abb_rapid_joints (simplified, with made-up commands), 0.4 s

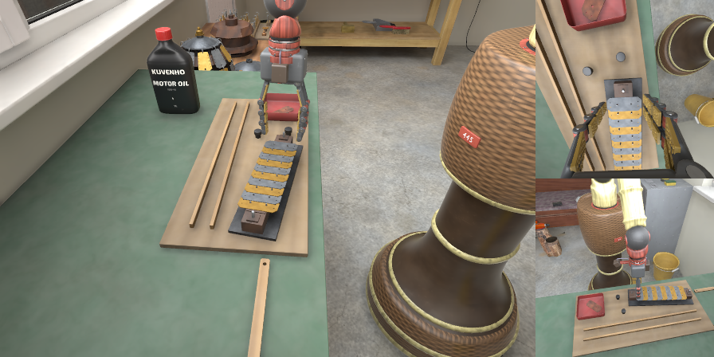R joints 14 30 36 80 6 33 -79, 626 -129 92, 3 5 -100, -87 49 0, 74. Torso joints 324. Camera 824 507 504, -18 -74 -65, -97 26 -2
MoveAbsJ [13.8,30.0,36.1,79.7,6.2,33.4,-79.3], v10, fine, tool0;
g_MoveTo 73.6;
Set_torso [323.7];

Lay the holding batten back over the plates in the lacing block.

MoveAbsJ [6.8,31.7,34.4,77.2,4.7,35.6,-72.4], v200, fine, tool0;
g_MoveTo 28.5;
